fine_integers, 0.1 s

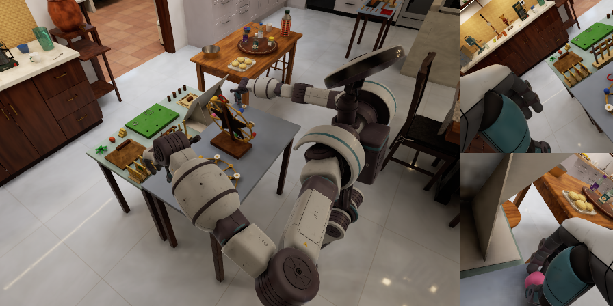R 940 -506 838, 2 -2 -100, 75 -66 3, 17, tips 21 38 153, 34 75 155, 9 77 154. L 464 583 1333, 4 0 -100, -100 0 -4, 50, tips 21 -23 153, 34 -93 155, 9 -93 155. Base. Camera -133 927 2085, 44 -54 -71, -78 -62 -2
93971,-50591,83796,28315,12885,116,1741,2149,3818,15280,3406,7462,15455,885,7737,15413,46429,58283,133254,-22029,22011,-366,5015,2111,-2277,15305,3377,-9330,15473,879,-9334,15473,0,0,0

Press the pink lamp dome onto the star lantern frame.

92228,-48997,87496,28305,13331,-2,296,2449,6415,14380,3167,6191,15030,809,6448,14901,46373,58262,133281,-22025,22005,-361,5057,2131,-2231,15304,3374,-9335,15471,876,-9340,15469,1,-1,0
